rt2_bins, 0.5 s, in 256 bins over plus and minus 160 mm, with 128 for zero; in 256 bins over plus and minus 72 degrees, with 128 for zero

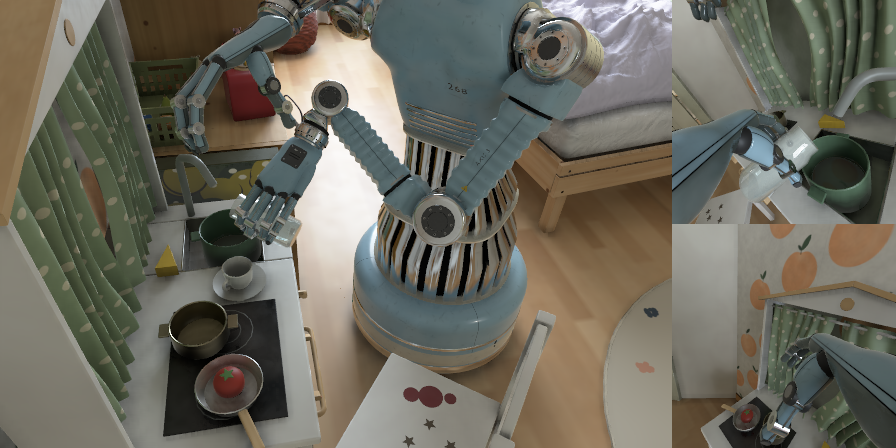R 567 -95 614, 22 46 -86, 95 -31 8, 108, tips 16 23 126, 25 155 127, 7 155 127, -11 156 122, -28 156 103. L 463 -193 348, 8 -28 -96, -98 -20 -2, 51, tips 21 -58 130, 30 -126 130, 8 -125 128, -13 -124 125, -30 -145 105. Camera 984 345 961, -62 -44 -65, -58 82 0

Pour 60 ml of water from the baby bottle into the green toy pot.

0 128 128 128 128 128 128 0 128 128 128 128 128 128 128 128 128 128 128 128 128 128 128 128 128 128 138 131 128 171 128 128 128 128 128 128 128 128 128 128 128 128 128 128 128
